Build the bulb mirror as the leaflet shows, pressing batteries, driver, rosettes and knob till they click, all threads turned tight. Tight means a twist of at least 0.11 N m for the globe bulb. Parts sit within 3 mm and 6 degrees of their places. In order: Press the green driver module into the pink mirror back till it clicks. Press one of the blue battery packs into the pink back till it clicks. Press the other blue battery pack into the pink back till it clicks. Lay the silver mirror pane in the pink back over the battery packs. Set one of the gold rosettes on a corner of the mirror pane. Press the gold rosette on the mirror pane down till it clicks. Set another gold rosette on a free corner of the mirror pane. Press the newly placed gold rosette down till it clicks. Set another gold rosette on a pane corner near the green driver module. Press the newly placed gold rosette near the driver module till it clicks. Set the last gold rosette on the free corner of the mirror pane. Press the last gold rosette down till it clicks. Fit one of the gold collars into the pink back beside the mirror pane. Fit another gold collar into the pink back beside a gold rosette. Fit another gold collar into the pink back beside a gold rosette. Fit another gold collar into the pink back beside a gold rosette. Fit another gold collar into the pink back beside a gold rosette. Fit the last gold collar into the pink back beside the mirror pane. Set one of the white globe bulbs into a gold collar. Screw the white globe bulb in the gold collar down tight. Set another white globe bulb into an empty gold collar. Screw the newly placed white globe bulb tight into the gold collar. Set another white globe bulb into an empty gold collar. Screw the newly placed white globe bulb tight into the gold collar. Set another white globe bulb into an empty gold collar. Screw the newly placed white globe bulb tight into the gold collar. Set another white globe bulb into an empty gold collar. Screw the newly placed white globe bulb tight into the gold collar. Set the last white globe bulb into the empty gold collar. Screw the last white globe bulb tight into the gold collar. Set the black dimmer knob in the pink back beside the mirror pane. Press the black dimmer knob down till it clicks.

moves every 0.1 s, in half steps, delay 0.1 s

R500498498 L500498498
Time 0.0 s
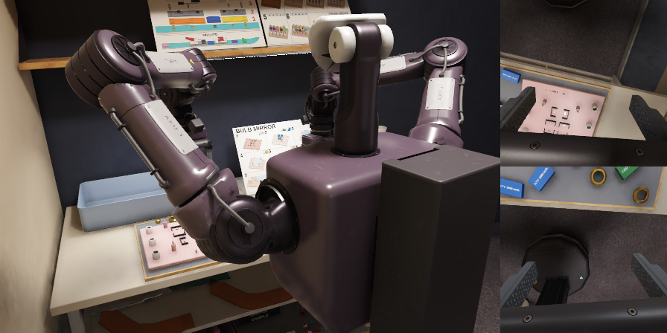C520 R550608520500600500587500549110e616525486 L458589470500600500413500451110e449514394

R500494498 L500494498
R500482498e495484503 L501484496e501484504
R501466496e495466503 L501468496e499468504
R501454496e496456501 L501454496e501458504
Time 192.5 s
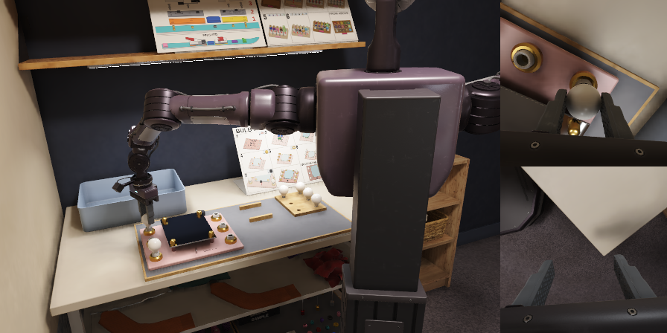C520 R642638566500600500527500596069e689541515 L407654544500600500440500580038e445548490

Re499500504 L500498498500616500500e500508502
L500498498502618500500
L500498498502618500500
L500498498500618500500
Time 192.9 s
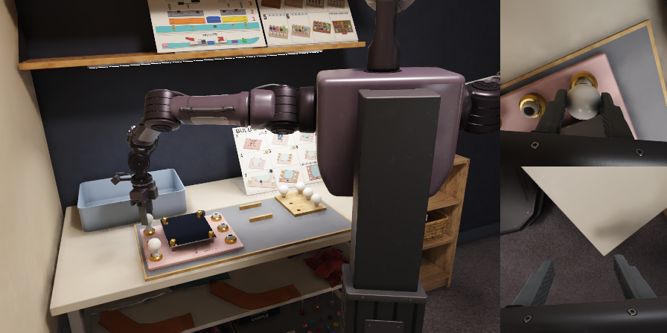C520 R642638566500600500527500596069e689541516 L407654544500600500524500597038e445548490

L500498498500616500500
L500498498502616500500
L500498500502618500500
L500498500502618500500
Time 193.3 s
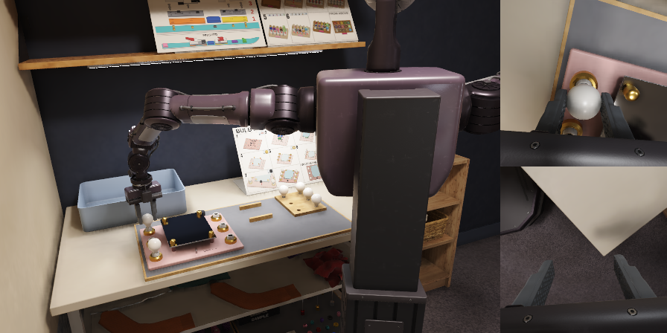C520 R642638566500600500527500596069e689541516 L407654544500600500591500542038e445548490

L500498498502616500500
L502498498500616500500
L502498498500608500508
L502498498500568500500
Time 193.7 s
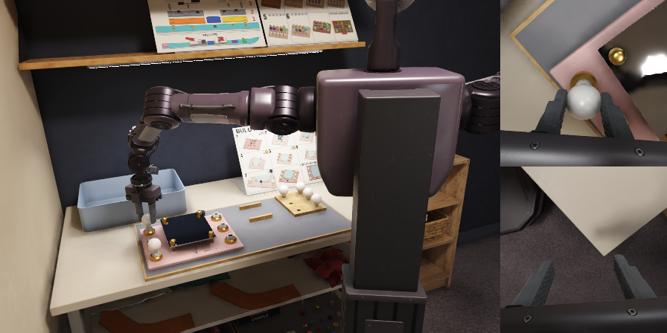C520 R642638566500600500527500596069e689541516 L407654544500600500589500455038e445547490

L502498498500524500500
hold
L500498498500492500500
L500498498500450500500
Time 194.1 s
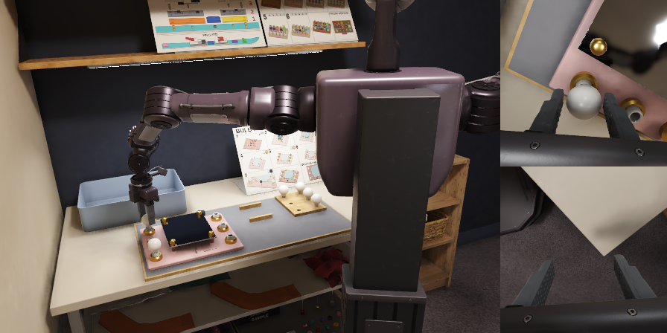C520 R642638566500600500527500596069e689541515 L407654544500600500572500430046e445547491

L503498497502406500500
L503498497502386500500e498510498
L503498497500382500500
L502498498500384500500
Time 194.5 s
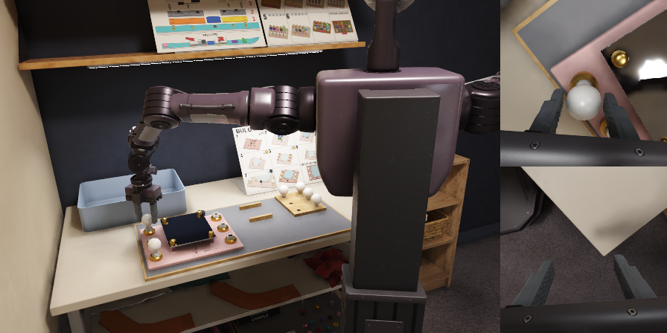C520 R642638566500600500527500596069e689541515 L407654544500600500598500482046e445547490

L500498498500384500500
L502498498500382500500
L503498497500384500500
L503498497500384500500
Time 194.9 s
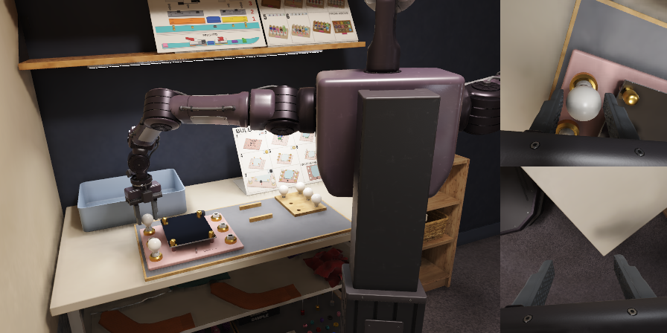C520 R642638566500600500527500596069e689541515 L407654544500600500575500566046e445548490

L500496498500382500500
L500498498500382500500
L502498498500384500500
L502498498500384500500
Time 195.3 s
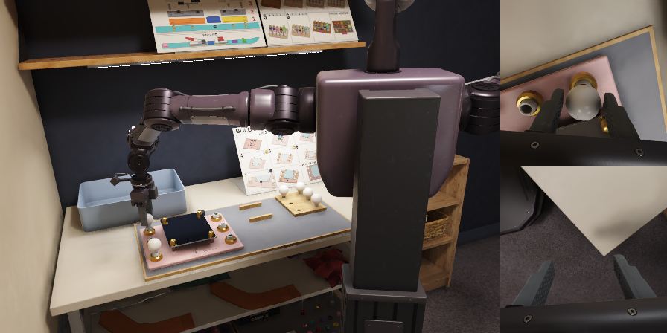C520 R642638566500600500527500596069e689541515 L407654544500600500495500600046e445548490

L502498498500384500500
L502498498500382500500
L503498497500382500500
L501498496500384500500
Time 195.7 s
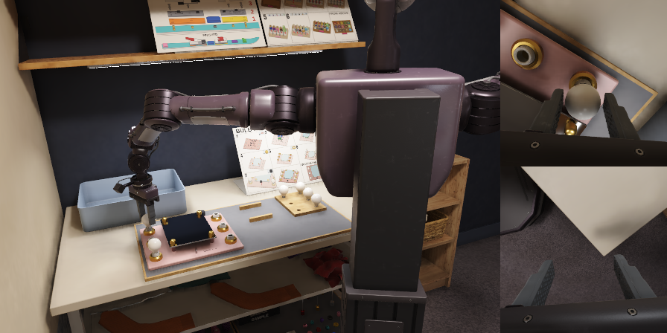C520 R642638566500600500527500596069e689541515 L407654544500600500419500559046e445548490

L500496498500384500500
L502496498500384500500
Re499500504 L502498498500382500500e500510500
L500498498500382500500
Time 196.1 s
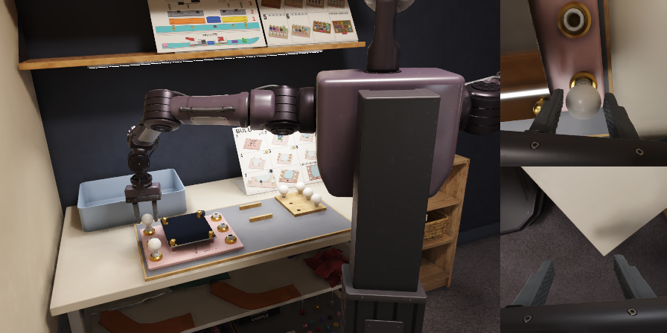C520 R642638566500600500527500596069e689541515 L407654544500600500403500474046e445548490

L502498498500392500500
L501498496500434500500
L502496498500478500500
L502498498500496500500
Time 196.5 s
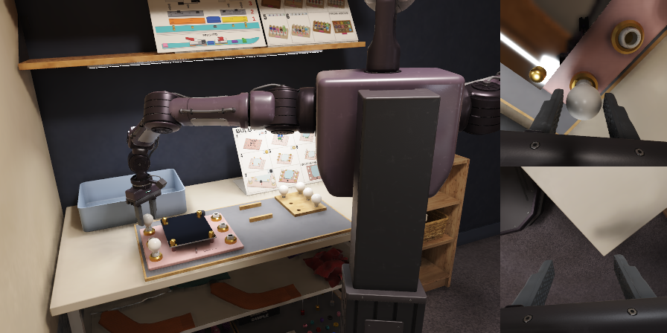C520 R642638566500600500527500596069e689541515 L407654544500600500446500416046e445549489

L502498498
hold
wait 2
L500498498500500500497
L500498498500500500496
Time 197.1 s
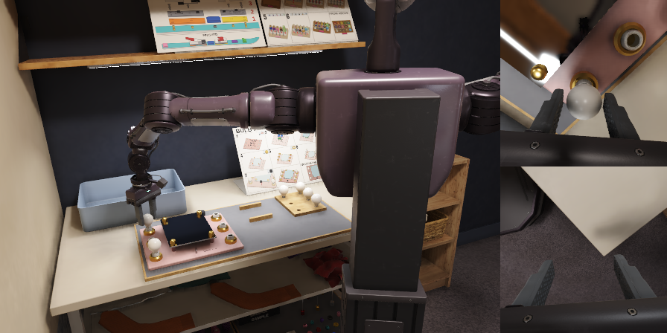C520 R642638566500600500527500596069e689541515 L407654544500600500447500415046e445549489

hold
hold
hold
L503498497502500500497
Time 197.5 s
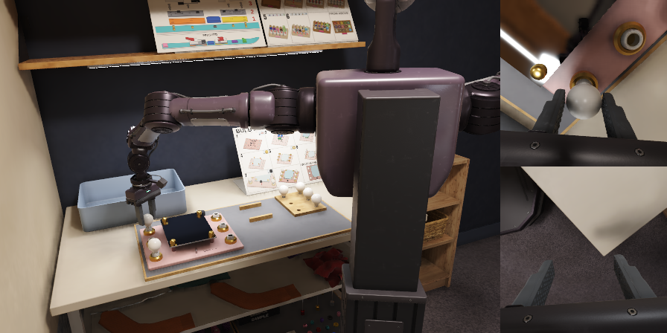C520 R642638566500600500527500596069e689541515 L407654544500600500447500415042e445550490

hold
L501498496500500500497
L502498498
hold
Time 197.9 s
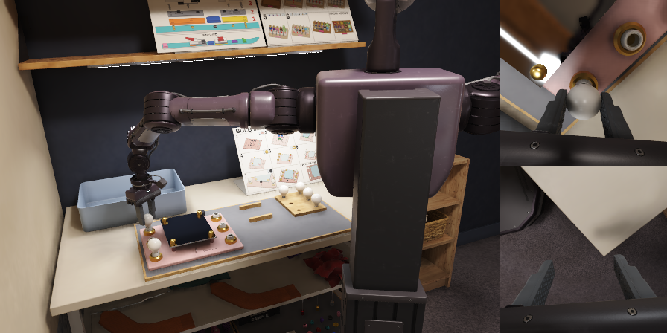C520 R642638566500600500527500596069e689541515 L407654544500600500447500415038e445549489

L502498498500528500497
L502498498500574500500
L502498498500606502500
L502498498500616502500
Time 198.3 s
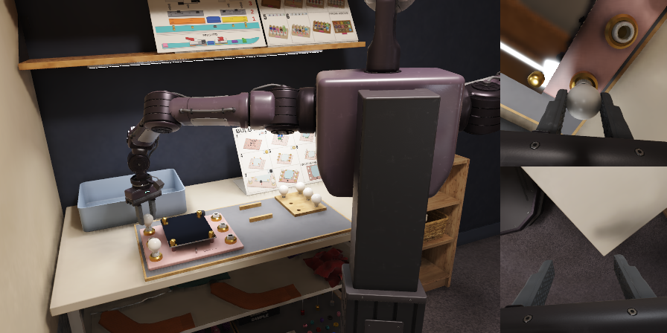C520 R642638566500600500527500596069e689541515 L407654544500600500427500432037e445549489

L500498498500616500500
L500498498500618500500
L500498498500618502500
L500498498500616502500
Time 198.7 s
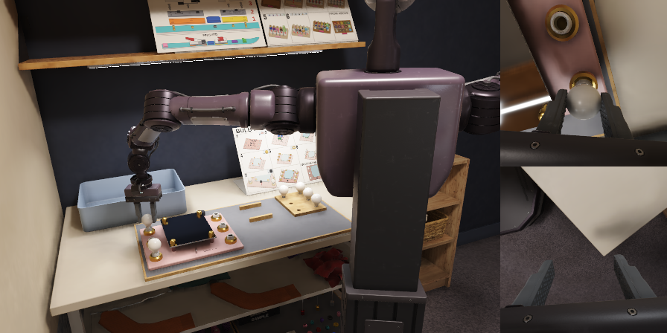C520 R642638566500600500527500596069e689541515 L407654544500600500401500514037e445548490

L500498498500616500500
L500498498500618500500
L500498498502618500500
L500498498502616500500
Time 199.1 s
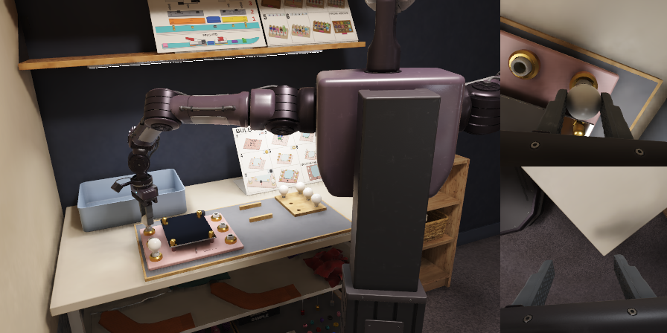C520 R642638566500600500527500596069e689541515 L407654544500600500449500586037e445548490

L500498498500616502500
L500498498500616502500
L500498498502616500500e498508502
L500498498502618500500
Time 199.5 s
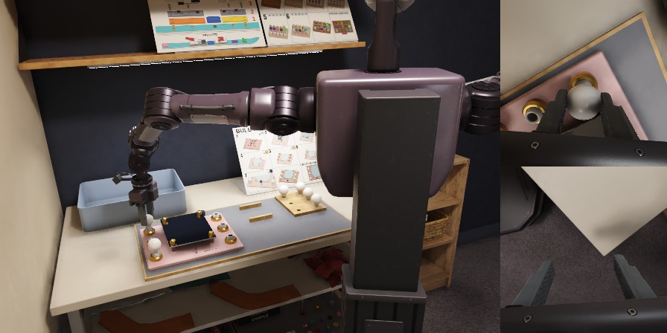C520 R642638566500600500527500596069e689541515 L407654544500600500535500594037e445547491

L500498498500618500500
L500498498500616500500
L500498498502616500500
L500498500502618500500
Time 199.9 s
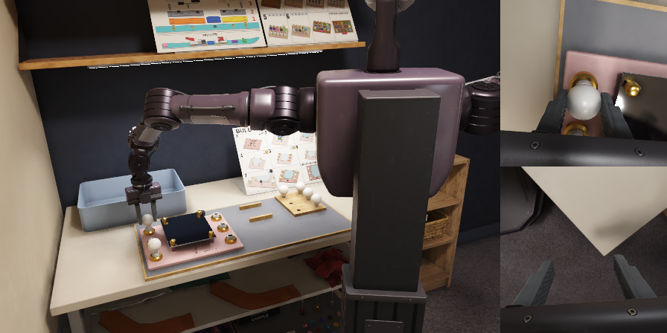C520 R642638566500600500527500596069e689541515 L407654544500600500595500531037e445548491

L502498498500618500500
L502498498500616500500
L502498498500590500509
L502498498500544500500
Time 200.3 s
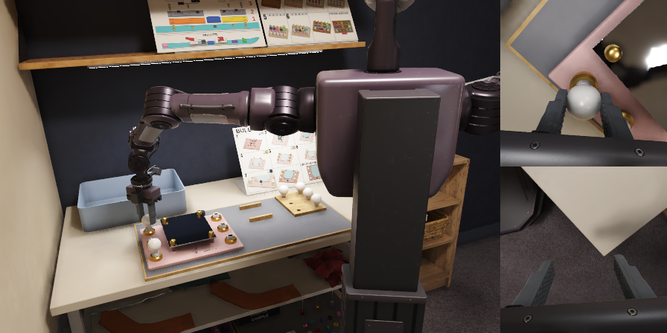C520 R642638566500600500527500596069e689541515 L407654544500600500584500445037e445547491

hold
hold
L500498498500472500500
L500498498500424500500
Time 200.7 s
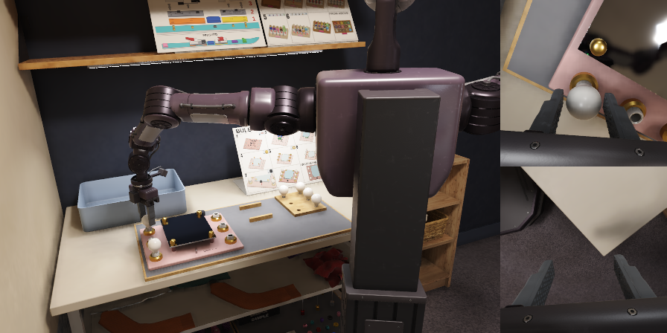C520 R642638566500600500527500596069e689541515 L407654544500600500571500430046e445547491

L503498497500394500500
L503498497500386500500
L501498496500382500500
L502498498502382500500
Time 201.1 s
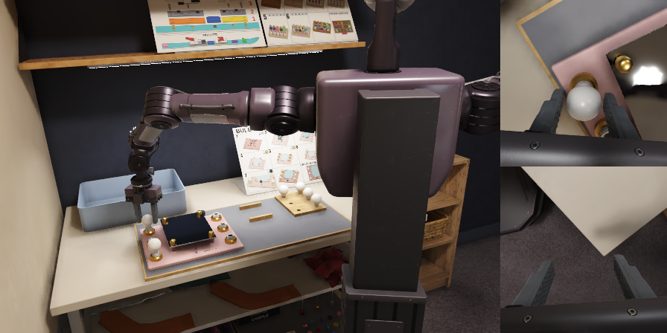C520 R642638566500600500527500596069e689541515 L407655544500600500600500493046e445547491

L502496498502384500500
L501496496500384500500e498510500
L501498496500382500500
L502498498500384500500
